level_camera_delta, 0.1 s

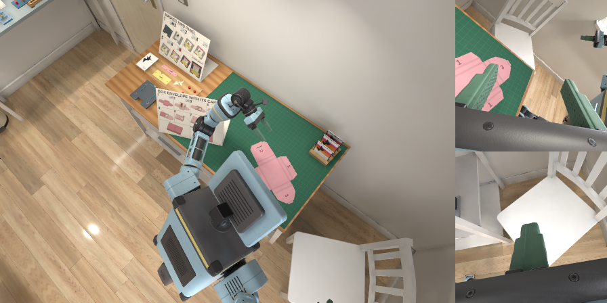R 355 1405 -112, 43 74 52, 76 0 -65, 0. L 109 1190 605, 55 54 -64, -41 -49 -77, 80. Base. Camera 2399, -6 91 40, 100 6 0

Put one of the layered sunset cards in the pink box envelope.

R500500500 L499500500 B504472472
